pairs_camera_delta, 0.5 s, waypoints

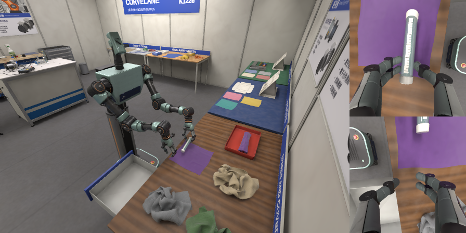R -35 262 1116, 15 83 54, 83 20 -53, 34, tips 0 -26 145, 12 25 146, -12 25 146. L 116 193 1263, 4 98 19, -84 -7 53, 22, tips 0 20 145, 12 -19 146, -12 -20 146. Base. Camera 1716, -2 -84 -55

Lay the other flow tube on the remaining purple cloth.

R: position x=+1 y=+5 z=+4 rotation rx=+0.1 ry=+0.0 rz=+0.1 grip=+1 thumb thumb_x=+0 thumb_y=+0 thumb_z=+0 index index_x=+0 index_y=+0 index_z=+0 middle middle_x=+0 middle_y=+0 middle_z=+0 | L: position x=+0 y=+5 z=+3 rotation rx=+0.1 ry=-0.1 rz=+0.1 grip=-15 thumb thumb_x=+0 thumb_y=-15 thumb_z=-6 index index_x=+0 index_y=+15 index_z=-6 middle middle_x=+0 middle_y=+9 middle_z=-2
